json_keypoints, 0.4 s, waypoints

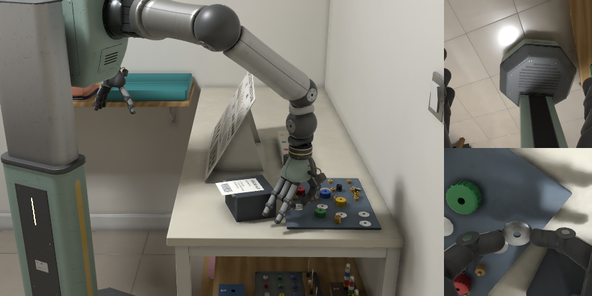R 76 -683 37, 1 0 -100, -87 50 -1, 21, tips 0 -21 129, 23 87 141, 0 18 130, -23 90 139. L 453 171 90, 0 0 -100, 0 -100 0, 126, tips 0 76 145, 23 -74 147, 0 -74 147, -23 -74 147. Base. Camera -1171 -1075 721, 83 41 -37, 44 -90 -1
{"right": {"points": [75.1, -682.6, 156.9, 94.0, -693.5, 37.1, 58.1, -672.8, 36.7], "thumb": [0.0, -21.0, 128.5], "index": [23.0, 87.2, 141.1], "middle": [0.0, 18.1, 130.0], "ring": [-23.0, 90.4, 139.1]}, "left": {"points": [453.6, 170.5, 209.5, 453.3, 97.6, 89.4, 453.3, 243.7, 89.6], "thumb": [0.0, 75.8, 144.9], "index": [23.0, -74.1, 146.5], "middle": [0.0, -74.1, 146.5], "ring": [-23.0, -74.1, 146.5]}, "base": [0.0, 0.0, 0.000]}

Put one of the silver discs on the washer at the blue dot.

{"right": {"points": [75.0, -682.6, 160.9, 87.6, -689.8, 41.0, 64.6, -676.5, 40.8], "thumb": [0.0, -18.2, 127.3], "index": [23.0, 90.9, 138.3], "middle": [0.0, 14.5, 128.1], "ring": [-23.0, 90.9, 139.0]}, "left": {"points": [454.4, 170.7, 211.0, 454.3, 97.7, 91.0, 454.2, 243.8, 91.0]}, "base": [0.3, 0.1, 0.000]}
